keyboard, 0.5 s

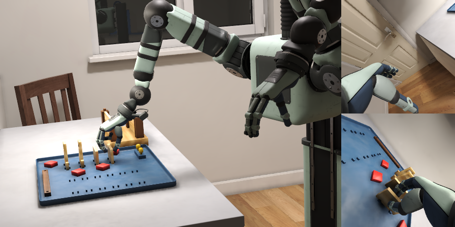R -231 505 1782, -11 99 -3, -96 -11 -24, 20, tips 13 23 104, 20 56 105, 5 55 105, -8 34 55. L 178 287 1104, 0 100 0, 86 0 50, 81, tips 13 10 103, 18 -89 104, 3 -89 105, -11 -90 102. Base. Camera 554, -1 22 98, 100 7 0

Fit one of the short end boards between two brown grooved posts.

R> x20 thumb 0 8 0 index -1 -6 1 middle -1 -8 0
